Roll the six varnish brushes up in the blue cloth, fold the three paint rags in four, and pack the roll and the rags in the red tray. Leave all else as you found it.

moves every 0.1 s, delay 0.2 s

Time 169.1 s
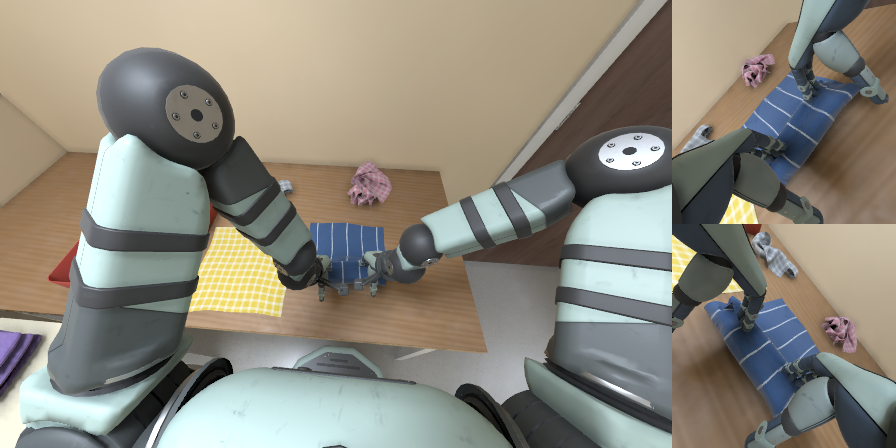C555 R522643305492597476483522596081t512493604i518586605m504586605r490586602e576539293 L493643302508597476484477404079t513507604i518416606m503415605r489414602e466524294 E505555

R499501499 L500501499
R500501499 L500501499
R500502499 L500502499
hold
R499501499 L500501499
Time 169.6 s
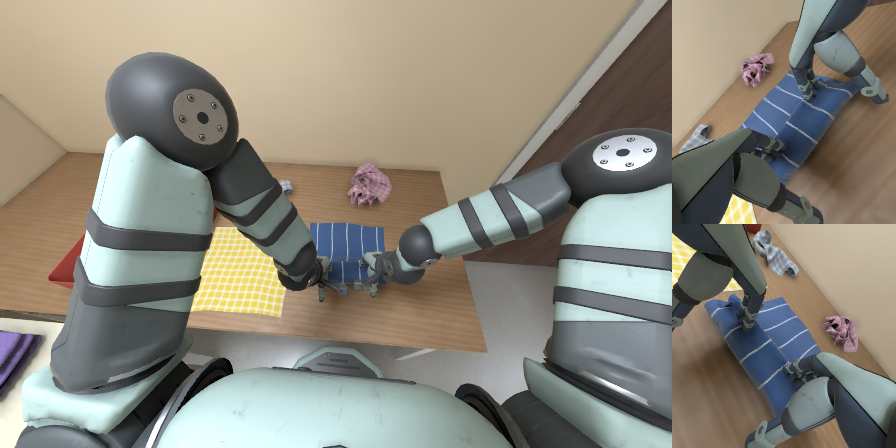C555 R522644305492597476483522596081t512493604i518586605m504586605r490586602e576540294 L493644302508597476484477404079t513507604i518416606m503415605r489414602e466525294 E505555

R499501499 L500501499
R500502499 L499502499
hold
hold
hold
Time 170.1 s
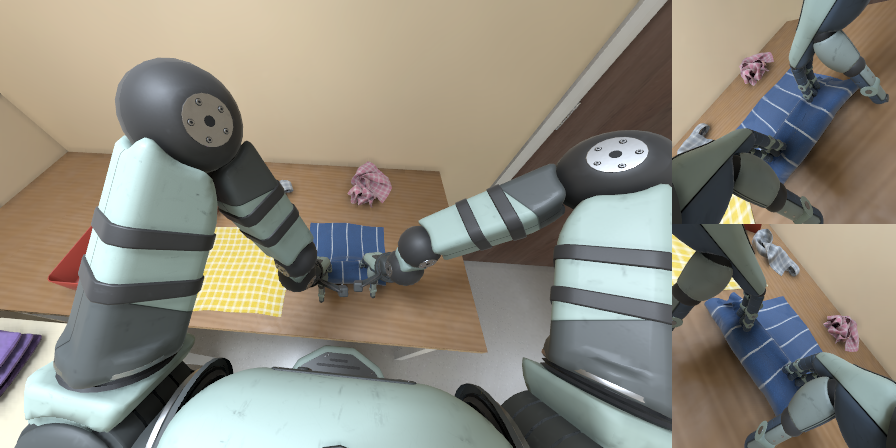C555 R522645305492597476483522596081t512493604i518586605m504586605r490586602e575541294 L493645302508597476484477404079t513507604i518416606m503415605r489414602e467526295 E505555

hold
R499499500 L500500500
R499500501 L500500502
R499500502 L500500503
R500500502 L500500503
R500500502 L499501502
R500500502 L499501502m500499500
R499500502 L499500503
